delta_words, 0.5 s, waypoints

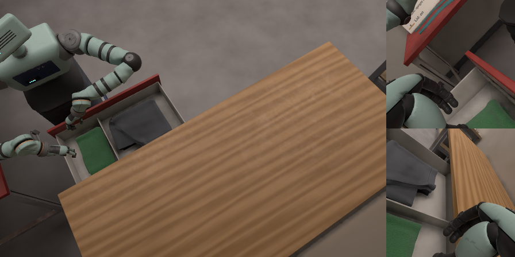R -615 1173 382, 0 100 1, 100 0 2, 26, tips 13 20 104, 17 59 105, 3 58 105. L -628 1227 558, 0 100 1, 84 0 55, 26, tips 13 -20 104, 18 -59 105, 3 -59 105. Base. Camera 1424, -3 92 40, 100 3 0

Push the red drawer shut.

R left 5 up 5 away 6 tipaway 0t500500501i500501500m500500500 L left 5 up 4 away 6 tipaway 0t500500500i500500500m500500500 B400488503
